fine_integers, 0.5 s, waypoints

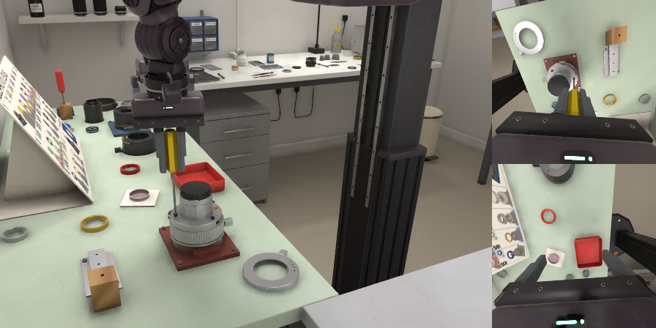R 380 -202 174, 0 0 -100, -100 0 0, 110. L 446 102 171, 0 0 -100, 97 -25 0, 20. Base. Camera 611 774 471, -38 -84 -40, -91 41 1
37959,-20173,17445,-22209,22210,-40,11000,44585,10197,17124,-24876,-19184,72,1954,0,0,0

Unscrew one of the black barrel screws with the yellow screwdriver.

37986,-20155,17416,-22219,22217,-36,11000,44524,10204,17068,-10751,-29523,31,0,-15,-14,2
